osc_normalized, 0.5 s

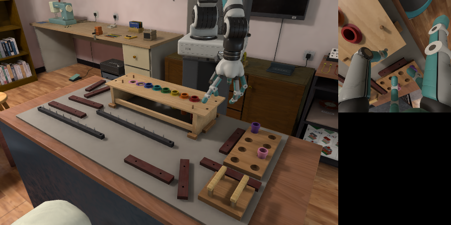R 483 207 156, 0 -1 -100, 24 97 -1, 64, tips 0 -40 147, 109 -35 133, 24 32 147, -24 32 146, -113 -37 129. Base. Camera 1354 310 571, -81 -32 -50, -36 93 0

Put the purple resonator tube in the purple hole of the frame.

[0.084, 0.641, -0.234, 0.000, 0.000, 0.000, 0.18, 0.000, 0.000, 0.000, 0.000, 0.000, 0.000, 0.000, 0.000, 0.000, 0.000, 0.000, 0.000, 0.000, 0.000, 0.000, 0.000, 0.000, 0.000]
